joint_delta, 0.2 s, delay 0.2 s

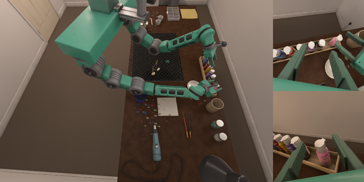R joints -14 32 24 41 -139 48 -70, 755 84 120, 64 70 -31, 74 -67 0, 65. L joints -3 29 23 80 142 117 -41, 676 193 210, 60 -6 -80, -10 -99 0, 55. Torso joints 284. Base. Camera 428 -550 948, -21 40 -89, 92 40 -4

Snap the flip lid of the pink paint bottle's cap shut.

R508454575553423570561500 L500501500498499501500500 B500500500
